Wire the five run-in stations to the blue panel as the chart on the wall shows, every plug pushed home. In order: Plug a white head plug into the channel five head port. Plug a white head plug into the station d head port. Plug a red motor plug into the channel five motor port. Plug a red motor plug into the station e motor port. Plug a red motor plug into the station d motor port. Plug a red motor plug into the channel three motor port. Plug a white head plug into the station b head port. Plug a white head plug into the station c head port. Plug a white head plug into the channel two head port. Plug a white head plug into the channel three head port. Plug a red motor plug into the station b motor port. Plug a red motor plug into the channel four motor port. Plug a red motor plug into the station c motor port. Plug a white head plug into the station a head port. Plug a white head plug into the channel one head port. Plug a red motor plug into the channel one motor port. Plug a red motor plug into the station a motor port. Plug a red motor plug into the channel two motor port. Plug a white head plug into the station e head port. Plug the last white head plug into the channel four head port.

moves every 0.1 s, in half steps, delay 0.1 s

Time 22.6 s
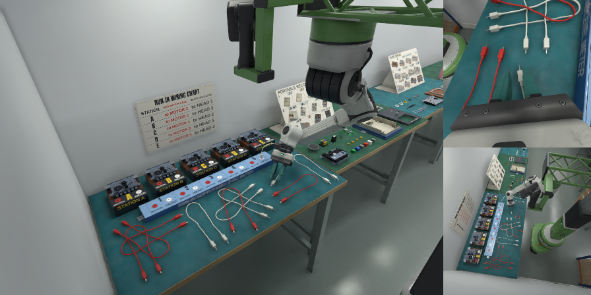C532 R548696488461572442417500555026e620605478

R500514500
R500508500
hold
hold
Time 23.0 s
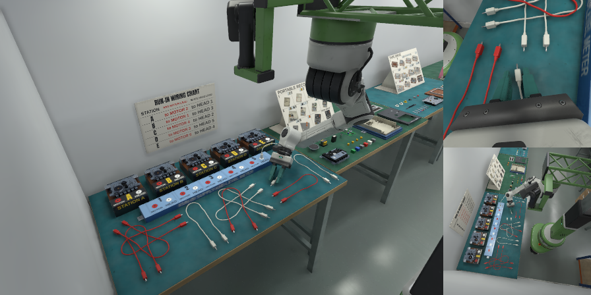C532 R547699488461572442417500555026e619607478

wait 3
R500498500500500500474
hold
hold
R500500500
hold
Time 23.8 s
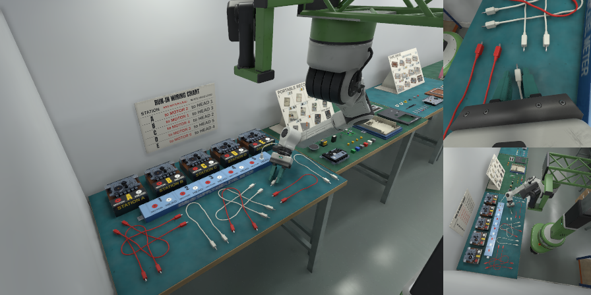C532 R547699488461572442417500555017e619607478

hold
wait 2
R500498500
R500494500
R499482503502500499500
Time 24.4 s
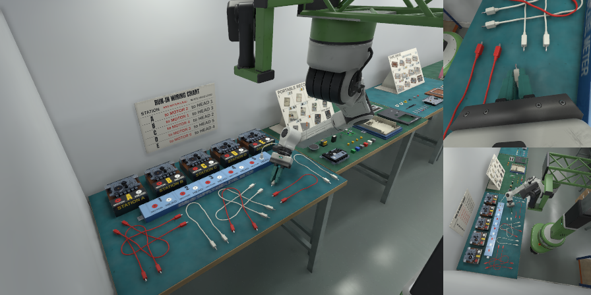C532 R547699488461572442417500555012e619606478

R496464506505498496500
R489454517516494490500
R478452532526492484500
R468458546537488478500
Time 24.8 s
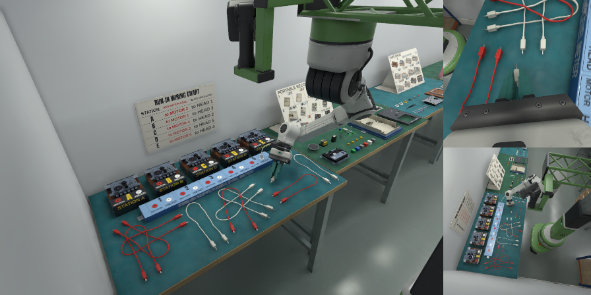C532 R546691491467578447415500553012e621597484

R461466555544486475500
R456472561548486474500
R457476563549486476500
R457478563551486477500
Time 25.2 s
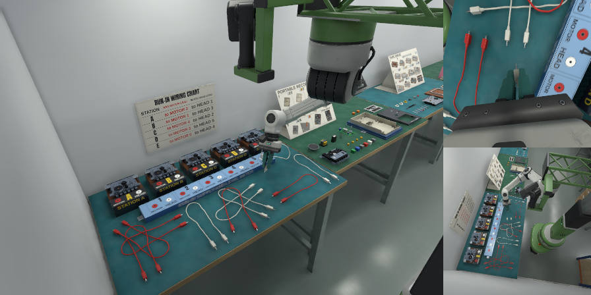C532 R537684503487596473410500544012e608580500

R457478563551486477500e403436555
R455476563552486479500e399448544
R455476563553486481500
R455476563553484483500
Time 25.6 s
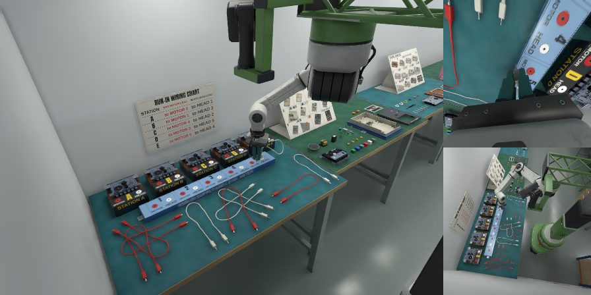C532 R528680516504599510406500534012e587568510

R455478563553486483500
R457478563554486484500
R459478562555486486500
R464484558549488488500
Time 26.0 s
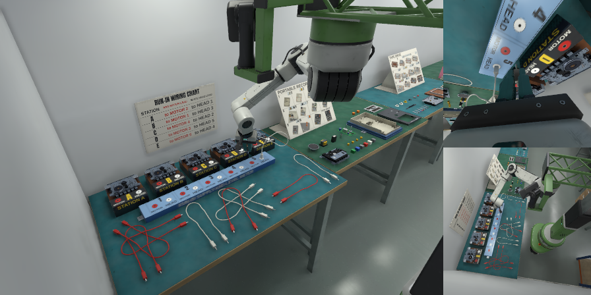C532 R518675530511587548403499523012e566565512

R471496549541490489500
R482508539530494493500
R494520525516498496500
R501522515506498498500
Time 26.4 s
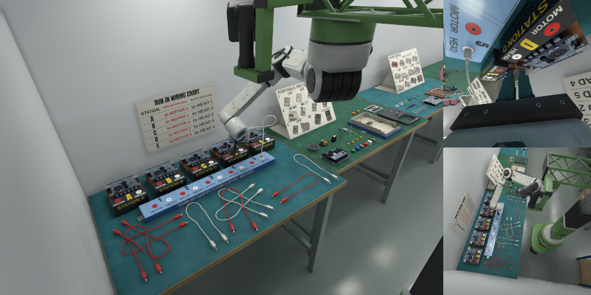C532 R512675540512571570401500517012e556569511

R502514506
R503506501500500500500
hold
hold
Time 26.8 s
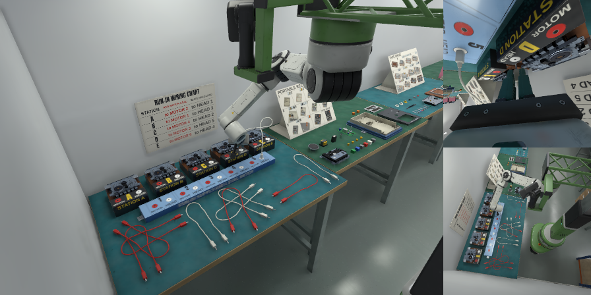C532 R512678541511570571401500516012e555571510

hold
hold
hold
R500500500
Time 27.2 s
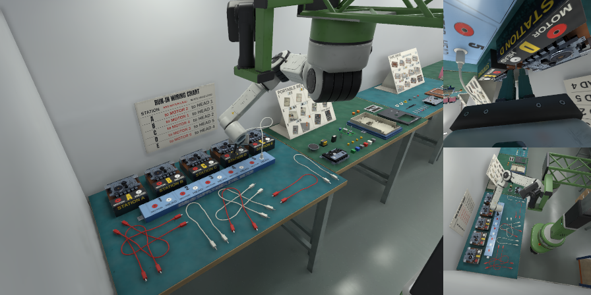C532 R512678541512570571401500516012e555571510

hold
hold
R500506500
R500514500
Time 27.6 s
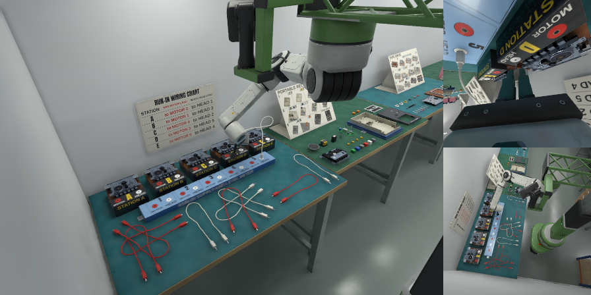C532 R512678541512570571401500516012e555571510

R500518500
R500516500
R500520500
R500528500
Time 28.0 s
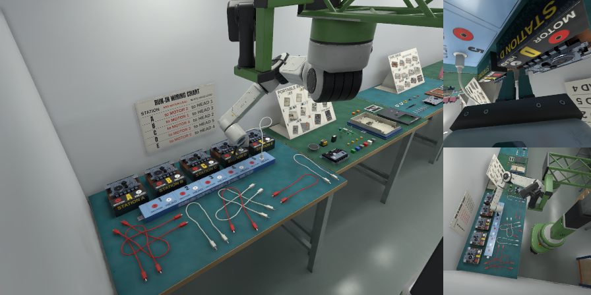C532 R512680541512568572401500517012e554573510

R500534500494500500500
R499538498490498502500
R503530501
R502516499
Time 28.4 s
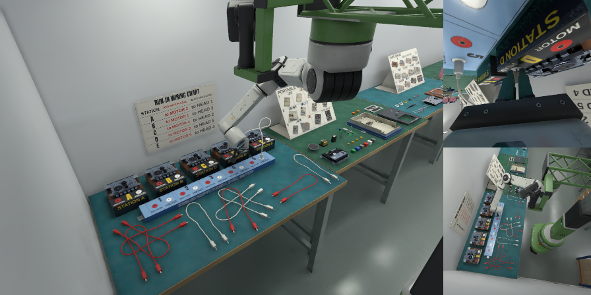C532 R512683541512569571401500516012e554576509

R502512499496500501500e508508499
R502506499498500501500e508508499
hold
hold
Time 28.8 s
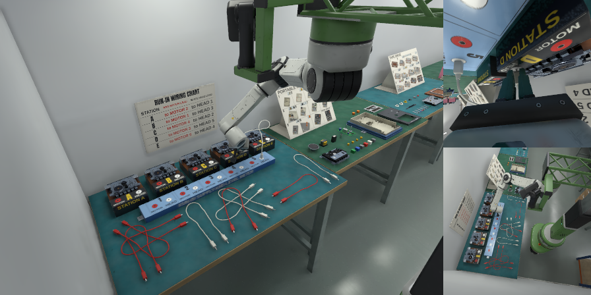C532 R512683541511569571401500516012e555576509

hold
hold
hold
hold
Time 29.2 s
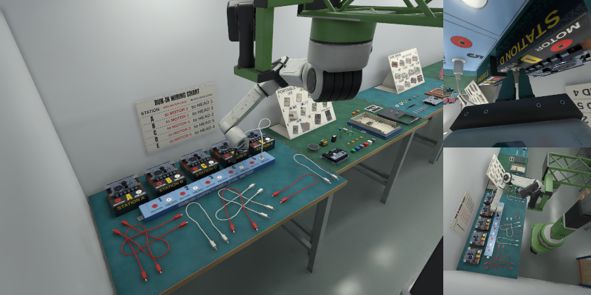C532 R512683541511569571401500516012e555576509

hold
R502506499497500499510
R502506499497500499507
hold
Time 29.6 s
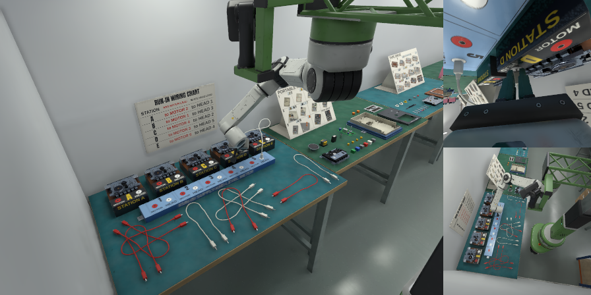C532 R512683541512569571401500516012e554576509

hold
hold
hold
R499496498
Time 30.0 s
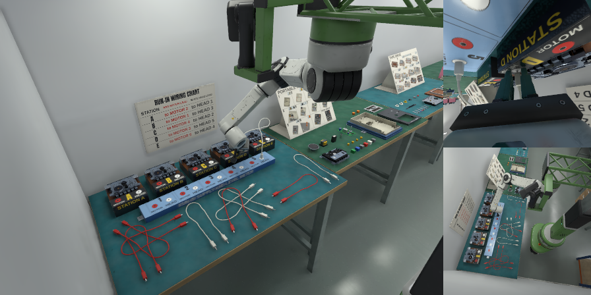C532 R512684541512570571401500516019e555577509

R500484496
R500476496
R501484497
hold
